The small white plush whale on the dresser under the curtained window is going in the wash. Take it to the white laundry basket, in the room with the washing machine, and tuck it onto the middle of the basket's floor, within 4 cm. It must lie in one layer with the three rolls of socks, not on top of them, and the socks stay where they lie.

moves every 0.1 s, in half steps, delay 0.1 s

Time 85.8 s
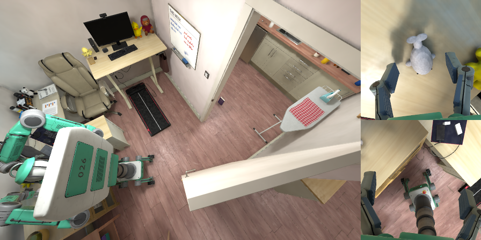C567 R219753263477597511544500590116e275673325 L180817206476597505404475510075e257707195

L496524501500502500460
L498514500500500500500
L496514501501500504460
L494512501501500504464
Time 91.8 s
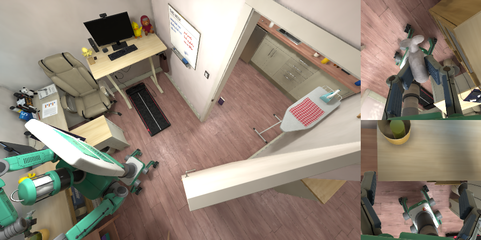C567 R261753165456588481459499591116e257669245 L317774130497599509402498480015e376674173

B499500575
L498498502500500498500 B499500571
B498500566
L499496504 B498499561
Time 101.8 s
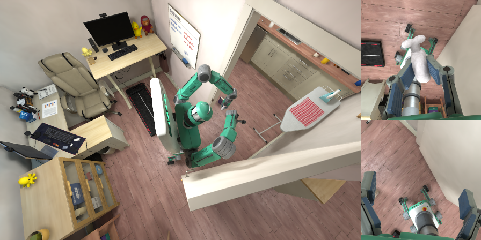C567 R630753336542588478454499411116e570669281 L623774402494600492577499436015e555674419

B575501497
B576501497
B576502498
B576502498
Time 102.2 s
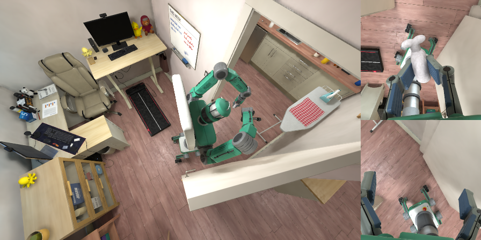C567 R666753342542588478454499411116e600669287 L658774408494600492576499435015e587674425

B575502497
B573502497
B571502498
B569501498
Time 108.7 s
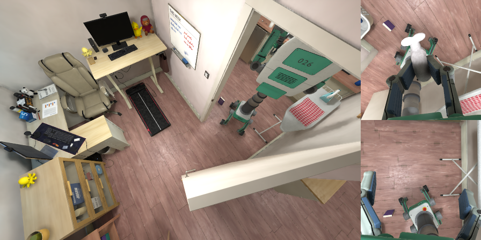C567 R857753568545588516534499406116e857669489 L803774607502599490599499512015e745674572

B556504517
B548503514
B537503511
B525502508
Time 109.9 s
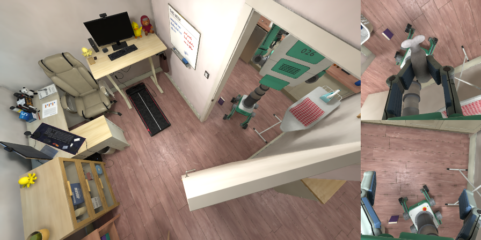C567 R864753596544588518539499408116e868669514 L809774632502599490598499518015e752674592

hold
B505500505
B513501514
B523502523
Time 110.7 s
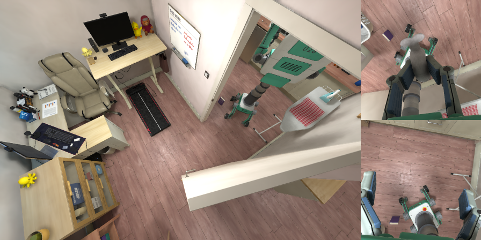C567 R861753618541588523549500413116e873669542 L802774648503600491596499529015e749674603

B559507560
B564508565
B568509569
B570510571
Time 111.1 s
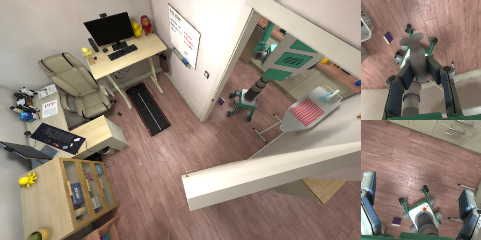C567 R847753658536588531566500425116e875669582 L783774675505600492588499548015e741674619

B572510573
B571510573
B569510571
B568510569
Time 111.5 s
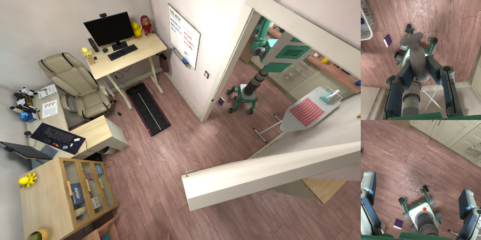C567 R828753692529588537579499438116e868669627 L762774696507599493577499563015e729674635

B564509565
B559508560
B553506555
B547505548
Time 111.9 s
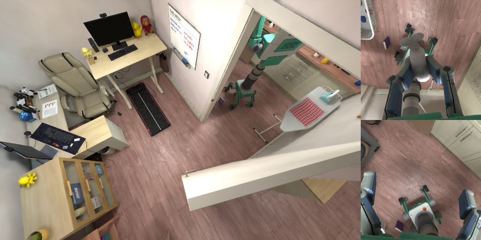C567 R802753721522588542589499454116e855669663 L736774713508599494564499577015e717674646

B539504540
B531503531
B522502523
B514501514
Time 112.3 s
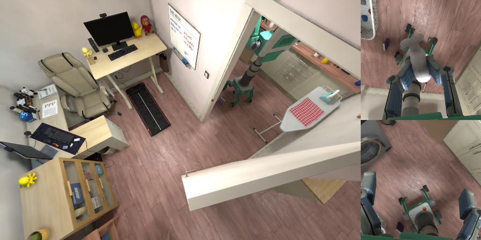C567 R784753735518588544593499464116e845669681 L720774720509599495555499583015e710674651

B507501506
B508503506
B518507514
B531512524
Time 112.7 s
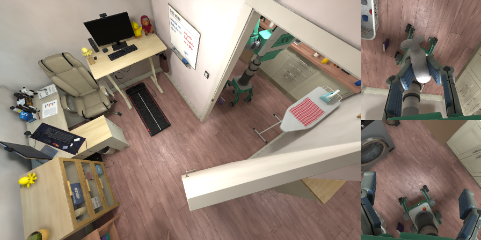C567 R780752738516588545594500467116e841669687 L716774721509600496553499585015e706674653

B541516532
B550520539
B557522544
B561524548
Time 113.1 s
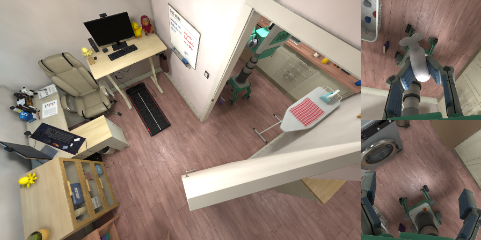C567 R756753752511588546597500477116e819669709 L694774729509600496544500590015e689674660

B561524549
B560524548
B556522544
B550519539
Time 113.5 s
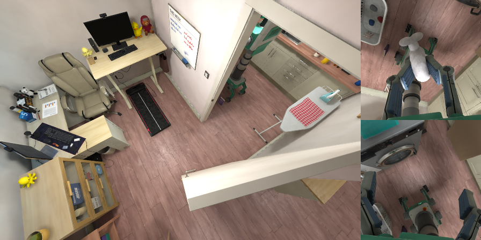C567 R720753766505588547600499490116e790669732 L662774735510599497531499595015e668674665

B542516534
B532512526
B521507516
B509503507
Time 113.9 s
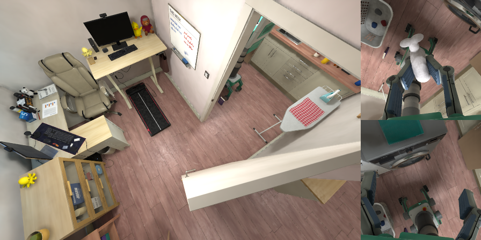C567 R695753772501588547600499499116e772669743 L640775736510599498522499597015e656674667

hold
hold
hold
hold
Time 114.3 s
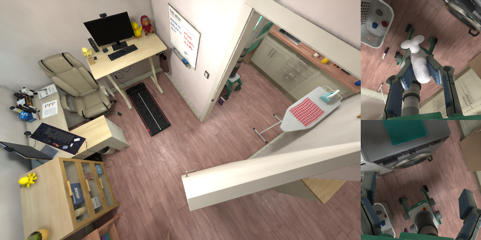C567 R695753772500588547600500500116e772669744 L641774736510600499522499598015e656674668

hold
hold
hold
hold
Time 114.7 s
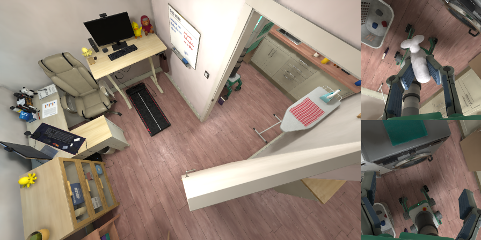C567 R695753772501588547600499500116e772669743 L640774735510599499522499598015e655674667

hold
L501520496
L498546490
L495574483
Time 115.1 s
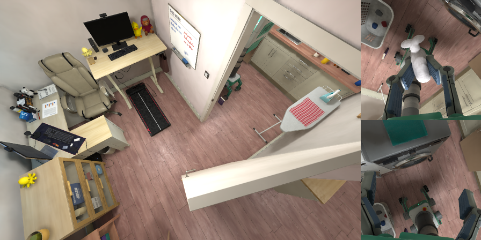C567 R695753772500588547600499500116e772669744 L640777735510600499522499598015e654675669

L493590481
L492602474
L490604472502500502500
L491604470
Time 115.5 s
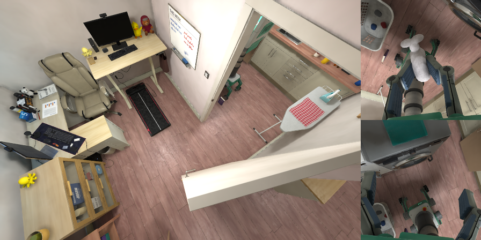C567 R695753773500588547600499500116e772669744 L638797731510599498522499598015e648682677

L491602466
L492602462500500502500
L488602460
L488600458
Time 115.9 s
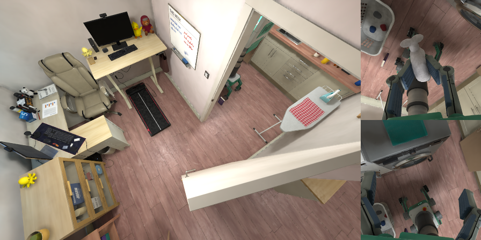C567 R695753772500588547600499500116e772669744 L635820724509600499522499598015e641693686

L489598456
L490596450
L488594448
L487594443500500502500
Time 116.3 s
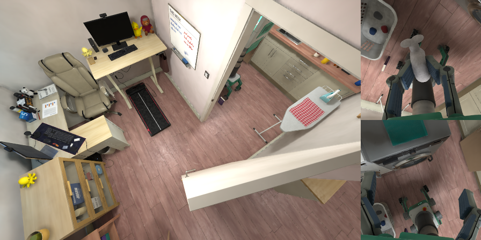C567 R695753772500588547600499500116e772669744 L632842714509600499522499598015e633708692

L487592441
L488588437502500502500
L486586435501498504500
L486584433
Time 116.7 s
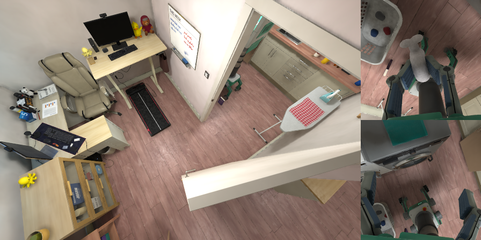C567 R695753772500588547600499500116e772669743 L629864700508600499521499598015e624725694

L485582429
L483580427500500502500
L485578425501500504500e472586487
L486574421e471582479
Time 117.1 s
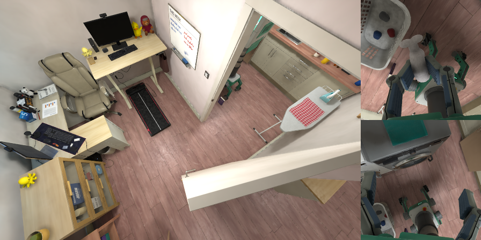C567 R695753772500588547600499500116e772669743 L625880686507600499521500598015e616744692

L486570419
L483568416499500504500
L483568414
L485564413
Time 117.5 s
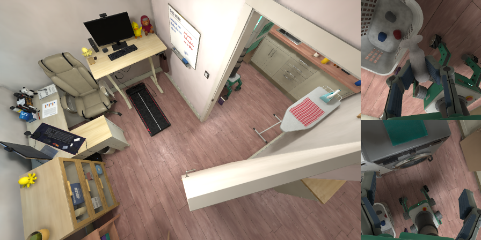C567 R694753772500588547600499500116e772669744 L622896669505600499521500598015e609761683

L484560408501498504500
L484556406
L484554406
L483552404500500502500
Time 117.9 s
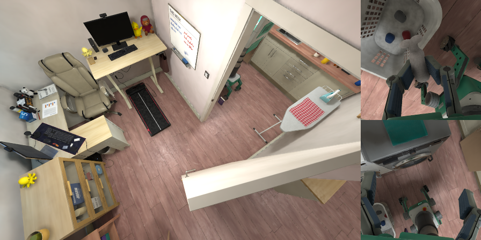C567 R695753772500588547600499500116e772669744 L618910650503600500520499598015e604776668

L483550404499500504500
L483548402
L485546402e496554412
L484542406502498502500
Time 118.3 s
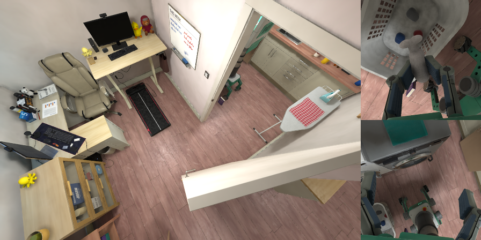C567 R695753772500588547600499500116e772669744 L614921629502600500520500598015e602788650

L487538415
L488528433500500502500
L493518456500500502500
L497506479500500502500
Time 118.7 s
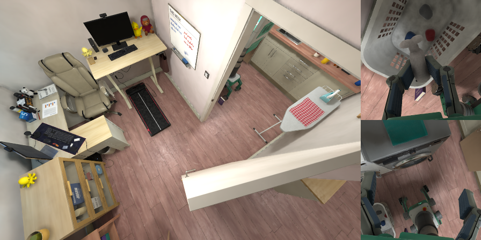C567 R695753772500588547600499500116e772669744 L611929613501600500520500598015e602794636

hold
hold
hold
hold
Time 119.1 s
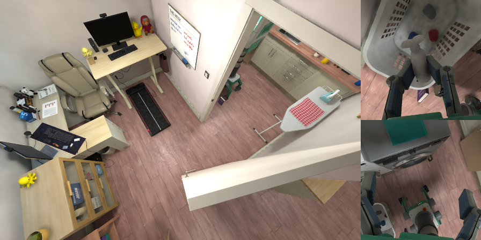C567 R695753772501588547600499500116e772669744 L610930611500600500520500598015e603795636

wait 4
R502500498 L500498500
R504506499e492510501 L500504500e500508498
R504514501e494518501 L502512500e500518498
R504522501e494528501 L504522501e500528498
R502530500e494536499 L502530500e501534496
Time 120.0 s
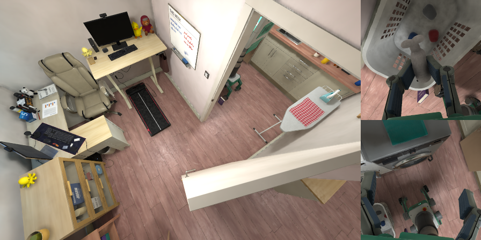C567 R695755772501588547600499500116e772672744 L610933611500600500520500598015e603798636

R502538498e494542499 L502538500e501542496
R502546498e492546499 L502544498e503548494
R504550499e490546500 L502548498e505552495
R504544501e492544501 L502542500e503546496
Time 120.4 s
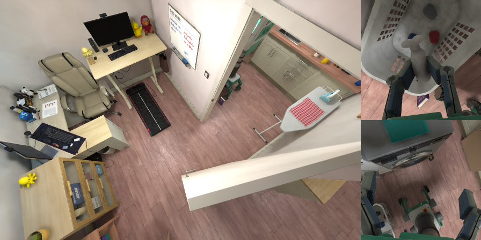C567 R694766772500588547600499500116e771681744 L610944611500600500520500598015e603808635

R504538501e494542499 L500536502e500542498
R504538501e494544499 L502536500e500540498
R504540499e494544501 L502538500e501542496
R504540499e494544501 L502540500e501544496
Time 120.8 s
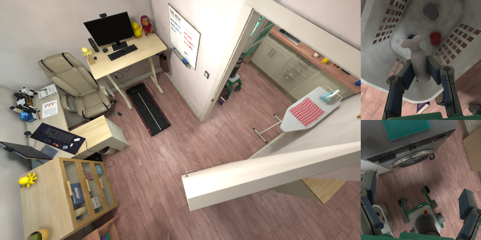C567 R695774772500588547600499500116e771690744 L610951611500600500520500598015e604817635

R504538501e496544501 L500536500e500542498
R504540501e494544499 L502538500e500544498
R502538500e494544499 L502536500e501542496
R502538498e494544501 L502536500e501542496
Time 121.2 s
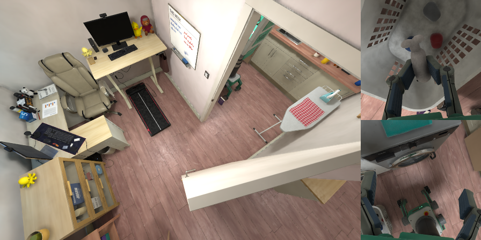C567 R695783772501588547600499500116e771698744 L610960611500600500520500598015e604826635

R502536498e496542501 L500534500e498540498
R504540501e494544501 L500538500e501544496
R504538501e496544499 L502538500e501544496
R504540499e494544499 L502540498e501546496
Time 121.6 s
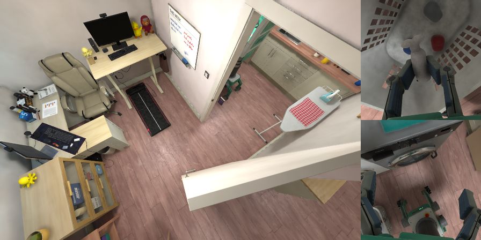C567 R695792772501588547600499500116e771707744 L610969611500600500520500598015e603835635

R502538498e494544499 L502538500e500542498
R502540500e494544501 L502538500e500544498
R502538500e496544501 L502536500e500542498
R504538501e496544501 L500536500e500542498
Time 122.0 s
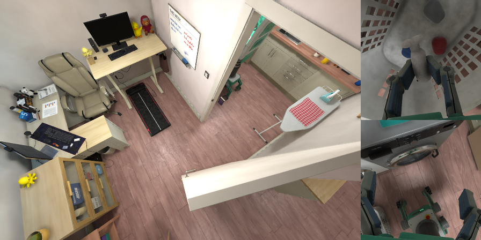C567 R695801772501588547600499500116e771716744 L610978611500600500520500598015e604843635

R504538499e496544499 L500536500e500542498
R504540499e494544499 L500540500e500544498
R502542500e494544501 L502540500e501546496
R502540500e494544501 L502538500e501544496
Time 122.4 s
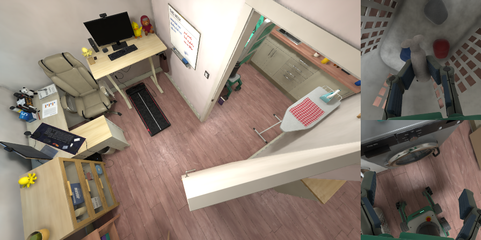C567 R695810772501588547600499500116e771725744 L610987611500600500520500598015e604853635

R502538500e496544501 L502536500e500542498
R502538498e496544499 L502536500e500542498
R502538498e496544499 L502536500e500542498
R502534500e498544500 L500534500e498540500
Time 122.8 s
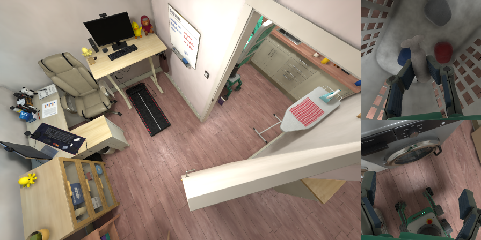C567 R695818772501588547600499500116e771734744 L610996611500600500520500598015e603861635

R504526501e500542500 L500526500e496532501
R504518501e500530502 L500516500e496524499
R502508498e496516501 L502506500
hold
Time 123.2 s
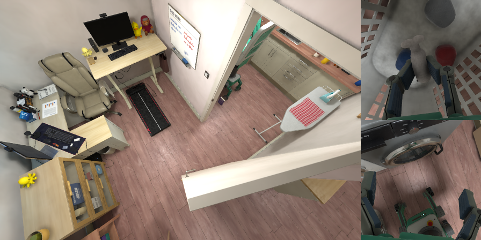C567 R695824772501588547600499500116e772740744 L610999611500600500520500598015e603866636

R502500500
hold
hold
hold
L502518500500500502500
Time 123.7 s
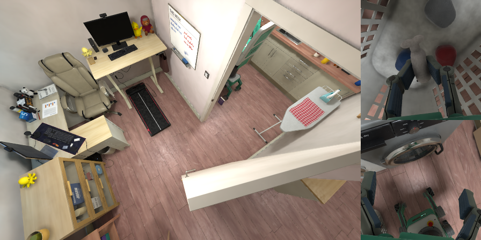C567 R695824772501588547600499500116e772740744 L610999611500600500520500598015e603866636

L504540503499500504500
L508560503499500506500
L508566503499500506500
L506562503499500506500
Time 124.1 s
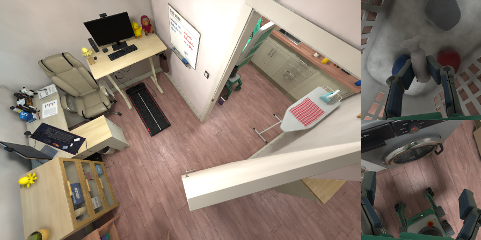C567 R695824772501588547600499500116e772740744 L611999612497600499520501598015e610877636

L502550502
L502540502
L500534500500500502500
L500534502
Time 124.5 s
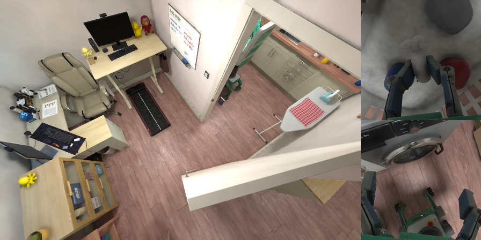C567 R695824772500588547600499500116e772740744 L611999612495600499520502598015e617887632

L502534502
L500532500
L498530498
L497528495
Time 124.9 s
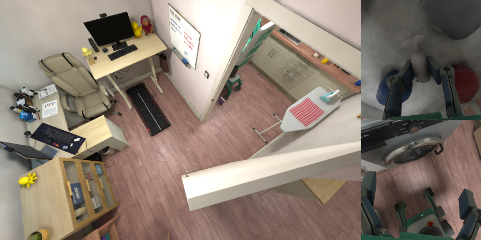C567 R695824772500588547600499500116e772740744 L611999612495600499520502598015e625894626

L498526498
L501514504
hold
hold
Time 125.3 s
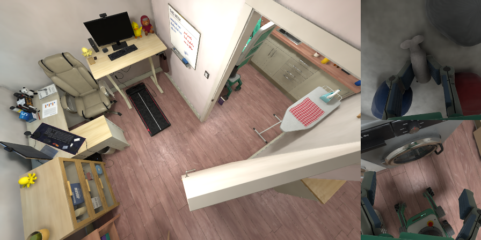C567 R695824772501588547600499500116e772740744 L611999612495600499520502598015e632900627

L502496498
hold
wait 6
L500494500500500500529
hold
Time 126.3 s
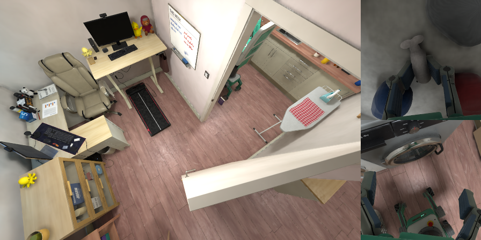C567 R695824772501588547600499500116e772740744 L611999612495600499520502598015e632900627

hold
hold
hold
hold
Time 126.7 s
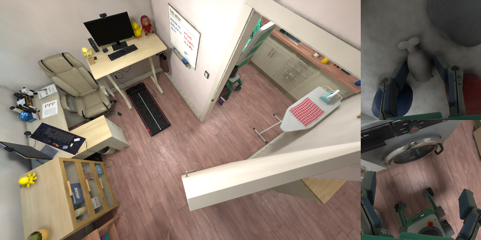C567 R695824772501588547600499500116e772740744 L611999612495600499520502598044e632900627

L501486496500500502500
L502470498
L504458503500500500500
L507448509
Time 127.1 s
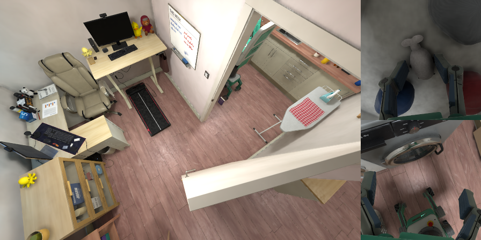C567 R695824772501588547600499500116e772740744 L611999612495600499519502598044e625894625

L508442503
L504434501
L504432499
L500422500501498496500
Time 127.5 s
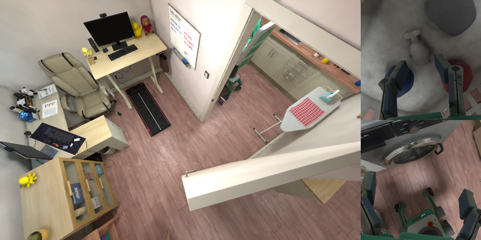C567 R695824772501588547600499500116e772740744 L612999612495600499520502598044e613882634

L498410500501498494540
L502398498501500492540
L512392498501500494540
L521390497501500496540e459410518
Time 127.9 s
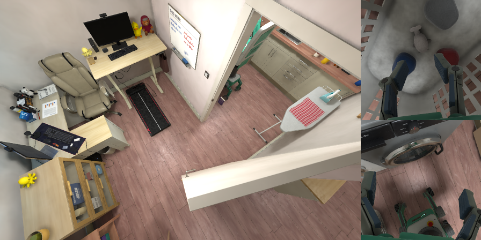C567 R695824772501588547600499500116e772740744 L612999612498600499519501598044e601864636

L529392496500500498540e468416523
L533396495500500498540e475424518
L533404495500500498532
L527420498
